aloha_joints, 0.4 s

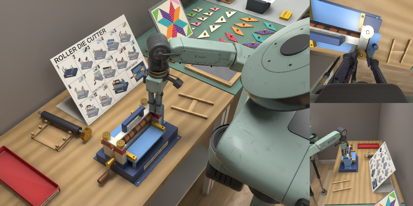R joints 85 105 -64 122 -63 102 -149, 562 -121 178, 0 0 -100, 22 -97 0, 25. Torso joints 603. Base. Camera 59 607 1022, 42 -60 -68, -81 -58 1
[1.482, 1.840, -1.122, 2.132, -1.098, 1.785, -2.605, 0.21, 0.603, 0.000, 0.000, 0.000]

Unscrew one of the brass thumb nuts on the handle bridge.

[1.481, 1.840, -1.121, 2.133, -1.096, 1.786, -2.650, 0.34, 0.603, 0.000, 0.000, 0.000]
